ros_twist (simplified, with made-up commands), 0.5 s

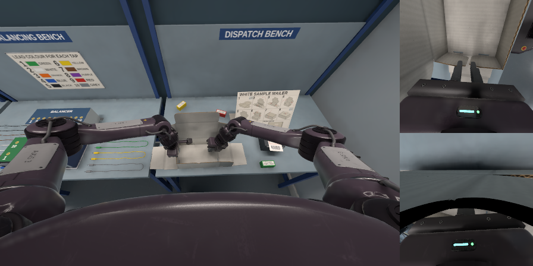R 467 -76 37, 2 37 -93, 7 -93 -37, 0. L 446 123 82, 15 -1 -99, -99 2 -15, 19. Base. Camera 120 -2 791, 53 -2 -85, -3 -100 0

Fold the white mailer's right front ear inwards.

right_twist: {linear: {x: -0.082, y: -0.214, z: 0.027}, angular: {x: -0.19, y: -0.26, z: 0.31}}
right_gripper: {position: 0.000}
left_twist: {linear: {x: -0.001, y: -0.001, z: 0.001}, angular: {x: 0.00, y: 0.00, z: 0.00}}
left_gripper: {position: 0.020}
cmd_vel: {linear: {x: 0.000, y: 0.000}, angular: {z: 0.000}}
